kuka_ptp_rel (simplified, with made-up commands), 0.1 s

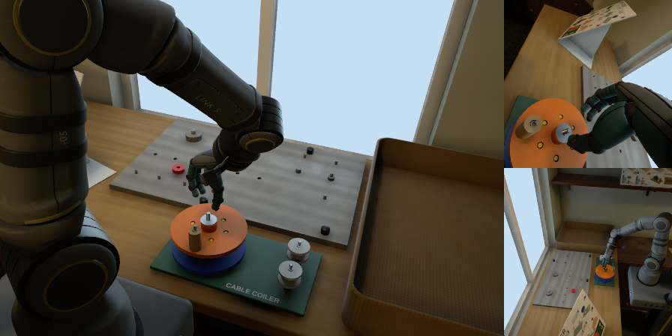R joints 32 0 2 133 46 57 -119, 347 -41 142, 0 1 -100, 50 87 1, 37, tips 13 15 104, 20 64 105, 5 64 105. Torso joints 574. Base. Camera -192 -300 613, 78 26 -56, 34 -94 4

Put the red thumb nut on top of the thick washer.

; hold
